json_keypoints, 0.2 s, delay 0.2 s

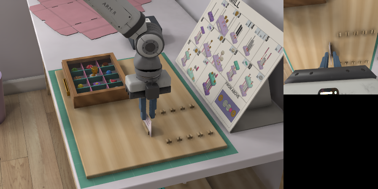R 612 -139 64, -1 0 -100, 100 -3 -1, 14. Base. Camera 281 -1076 795, 26 79 -56, 95 -32 -1
{"arm": {"points": [613.2, -139.5, 184.4, 594.6, -138.5, 64.6, 628.5, -139.4, 64.1]}, "base": [0.0, 0.0, 0.000]}

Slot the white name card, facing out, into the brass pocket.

{"arm": {"points": [613.3, -139.6, 184.0, 601.7, -138.8, 64.2, 621.7, -139.4, 63.9]}, "base": [-0.1, 0.0, 0.000]}
